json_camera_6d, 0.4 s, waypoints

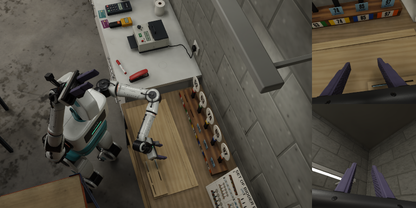R -219 -85 1104, 65 -19 -74, -29 83 -47, 42. L 41 302 2063, 53 24 81, 30 84 -45, 76. Base. Camera 2058, 4 -48 -88
{"right": {"position": [-0.219, -0.085, 1.104], "rotation": [-0.706, -0.518, -0.483, -0.292, 0.834, -0.468], "gripper": 0.042}, "left": {"position": [0.041, 0.302, 2.063], "rotation": [0.792, -0.482, -0.375, 0.301, 0.842, -0.448], "gripper": 0.076}, "base": [0.000, 0.000, 0.000]}

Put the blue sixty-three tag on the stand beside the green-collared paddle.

{"right": {"position": [-0.219, -0.085, 1.104], "rotation": [-0.706, -0.518, -0.482, -0.292, 0.834, -0.468], "gripper": 0.042}, "left": {"position": [-0.067, 0.375, 2.023], "rotation": [0.792, -0.483, -0.373, 0.303, 0.843, -0.445], "gripper": 0.076}, "base": [0.000, 0.000, 0.000]}
